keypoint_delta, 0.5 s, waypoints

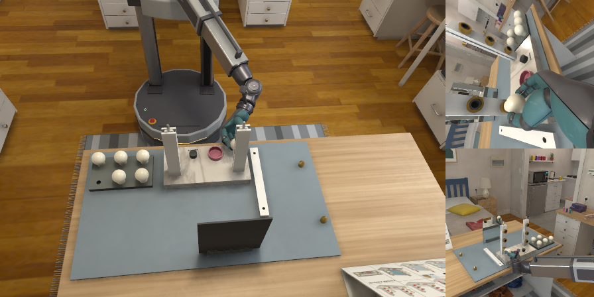R 90 883 622, 19 1 -98, -85 50 -16, 38, tips 16 19 123, 23 73 123, 6 70 125, -8 29 64, -17 32 56. Base. Camera 973, 4 83 56, 100 -5 0

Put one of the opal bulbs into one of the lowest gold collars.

R501499503506511501484495499t500496499i500505500m500505499r500500501l501500501 B500500500
